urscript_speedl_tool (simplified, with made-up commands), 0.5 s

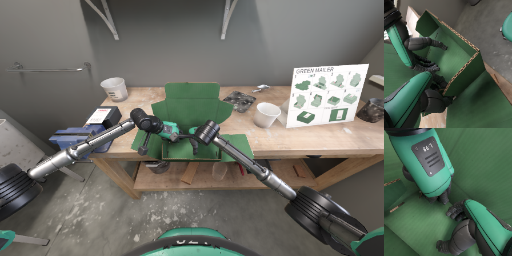R 6 485 358, -5 100 -3, -16 2 99, 60, tips 15 9 125, 21 84 126, 4 85 125, -12 85 122, -28 86 110. L -109 482 395, -21 88 43, -98 -21 -5, 16, tips 17 -49 121, 22 -64 122, 4 -96 124, -12 -87 122, -28 -70 109. Base. Head 0 43. Camera 503, 0 71 70, 100 0 0

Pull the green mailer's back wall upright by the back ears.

right: speedl(in_tool([-0.016, 0.004, -0.026, -0.04, -0.02, 0.08]), a=5)
right: rq_move(86)
right: set_thumb([0.000, 0.000, 0.000])
right: set_index([0.000, 0.000, 0.000])
right: set_middle([0.000, 0.000, 0.000])
right: set_ring([0.000, 0.000, 0.000])
right: set_little([0.000, 0.000, 0.000])
left: speedl(in_tool([0.000, 0.000, 0.000, 0.00, 0.00, 0.00]), a=5)
left: rq_move(253)
left: set_thumb([0.000, 0.000, 0.000])
left: set_index([0.000, 0.000, 0.000])
left: set_middle([0.000, 0.000, 0.000])
left: set_ring([0.000, 0.000, 0.000])
left: set_little([0.000, 0.000, 0.000])
set_base([0.000, 0.000, 0.000])
set_head([0.00, 0.00])
